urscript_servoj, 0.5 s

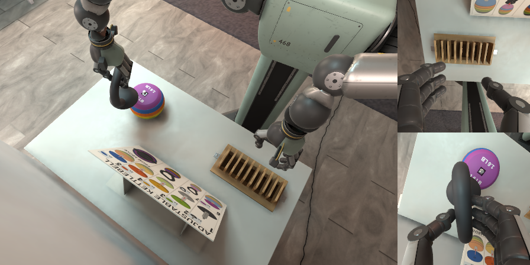R joints -6 123 -1 111 -70 26 4, 407 -508 277, 0 -1 -100, -40 92 -1, 21, tips 0 -20 144, 23 19 146, 0 19 146, -23 18 146. L joints 127 16 -112 115 -65 28 -93, 434 32 274, 0 1 -100, -19 -98 -1, 60, tips 0 40 145, 23 -38 146, 0 -38 146, -23 -37 146. Torso joints 737. Base. Camera 761 -92 899, -42 -13 -90, -41 91 6
servoj([-0.1036, 2.1427, -0.0234, 1.9452, -1.2186, 0.4590, 0.0718]) # right
rq_move(212) # right
set_thumb([0.000, -0.020, 0.144]) # right
set_index([0.023, 0.019, 0.146]) # right
set_middle([0.000, 0.019, 0.146]) # right
set_ring([-0.023, 0.018, 0.146]) # right
servoj([2.2224, 0.2717, -1.9569, 2.0096, -1.1309, 0.4835, -1.6145]) # left
rq_move(134) # left
set_thumb([0.000, 0.040, 0.145]) # left
set_index([0.023, -0.038, 0.146]) # left
set_middle([0.000, -0.038, 0.146]) # left
set_ring([-0.023, -0.037, 0.146]) # left
set_torso([0.737])
set_base([0.000, 0.000, 0.0000])

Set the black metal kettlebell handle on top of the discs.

servoj([0.2039, 2.1663, -0.2822, 2.2324, -1.1748, 0.4190, 0.0557]) # right
rq_move(242) # right
set_thumb([0.000, 0.012, 0.127]) # right
set_index([0.023, 0.001, 0.139]) # right
set_middle([0.000, 0.001, 0.139]) # right
set_ring([-0.023, -0.001, 0.138]) # right
servoj([2.2208, 0.2700, -1.9589, 2.0066, -1.1304, 0.4821, -1.6167]) # left
rq_move(133) # left
set_ring([-0.023, -0.038, 0.146]) # left
set_base([0.000, 0.000, -0.0002])
